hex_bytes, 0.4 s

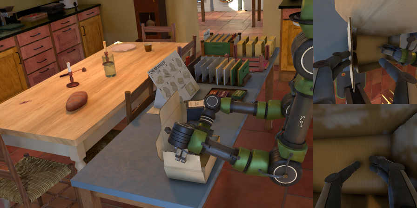R 89 892 1397, -30 95 2, 34 9 94, 19, tips 0 -19 146, 12 17 146, -12 17 146. L 34 758 1211, -7 87 50, 45 -42 79, 66, tips 0 42 145, 12 -41 146, -12 -41 146. Base. Camera 915, -4 41 91, 99 11 0

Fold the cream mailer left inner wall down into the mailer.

800800800800800800BC08008008008008008008008008008018378088008008007B980080080080080D8028007F980E800800800
